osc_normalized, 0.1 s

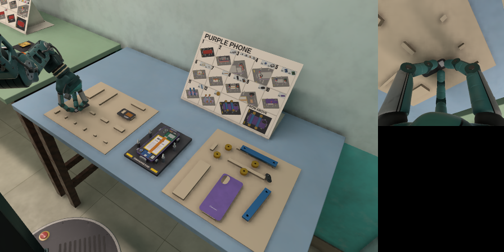R 191 395 14, 0 0 -100, -87 50 0, 17, tips 0 -17 151, 14 8 151, -14 8 151. Base. Camera 354 -531 719, 25 69 -68, 96 -29 6

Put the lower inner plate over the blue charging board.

[0.000, 0.000, 0.000, 0.000, 0.000, 0.000, 0.98, 0.000, 0.000, 0.000, 0.000, 0.000, 0.000, 0.000, 0.000, 0.000, 0.000, 0.000, 0.000]
